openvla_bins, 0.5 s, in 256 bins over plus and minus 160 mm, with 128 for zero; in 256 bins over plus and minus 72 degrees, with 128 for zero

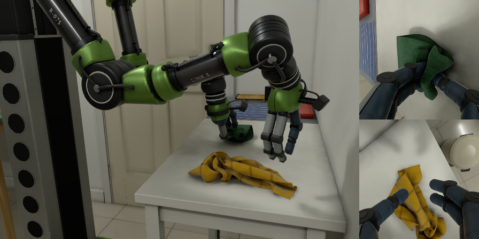R 218 65 673, 4 96 27, -72 21 -66, 30, tips 0 -24 146, 12 23 146, -12 23 147. L 170 29 1043, 43 51 74, -24 86 -45, 0, tips 0 21 143, 12 6 144, -12 6 144. Base. Camera 1154, -4 -96 -27

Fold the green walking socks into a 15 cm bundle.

128 128 128 128 128 128 61 128 128 128 128 128 128 128 128 128 128 128 128 128 128 128 48 128 144 135 128 95 137 128 95 137 128 128 128
